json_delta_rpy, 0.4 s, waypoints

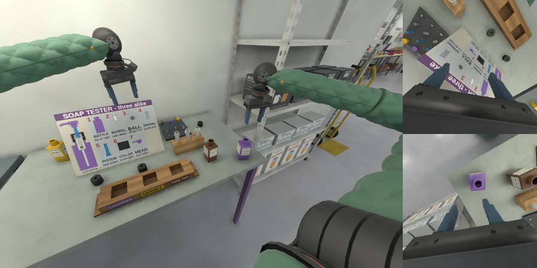R 544 -521 217, 0 -1 -100, 22 97 -1, 57. L 815 4 321, 0 0 -100, -55 84 0, 90. Base. Camera 141 -43 540, 73 -36 -58, -44 -90 0

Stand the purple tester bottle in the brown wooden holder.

{"right": {"position": {"x": -16.4, "y": 37.0, "z": -59.9}, "rotation": {"roll": 0.2, "pitch": 0.0, "yaw": -6.5}, "grip": 0.44}, "left": {"position": {"x": 36.0, "y": 108.1, "z": 21.9}, "rotation": {"roll": 0.0, "pitch": 0.1, "yaw": 29.6}, "grip": 0.71}}
